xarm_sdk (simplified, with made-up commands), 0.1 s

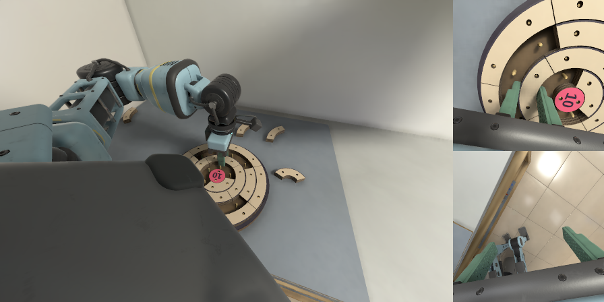R 376 -328 181, 0 0 -100, -17 -99 0, 110. L 386 312 46, 1 0 -100, -79 -61 0, 28. Base. Head 52 47. Camera 203 62 410, 42 54 -73, 79 -62 0
right.set_servo_cartesian([375.7, -327.9, 180.8, -179.9, -0.1, -9.7])
right.set_gripper_position(850)
left.set_servo_cartesian([386.1, 312.4, 46.4, -179.7, -0.2, -52.6])
left.set_gripper_position(219)
base.move(0.0, 0.0, 0.0)
head.move(52.0, 46.9)

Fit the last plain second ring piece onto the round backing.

right.set_servo_cartesian([376.3, -327.5, 180.7, -179.9, -0.1, -9.7])
left.set_servo_cartesian([386.1, 312.4, 40.4, -179.8, -0.4, -52.6])
left.set_gripper_position(199)
base.move(-0.1, -0.2, 0.0)
